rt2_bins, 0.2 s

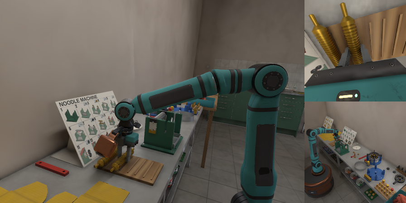R 637 136 35, 0 0 -100, -100 3 0, 31. Base. Camera 333 782 455, 28 -94 -21, -95 -30 8

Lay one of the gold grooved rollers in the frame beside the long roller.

0 122 114 163 128 128 128 255 128 128 128
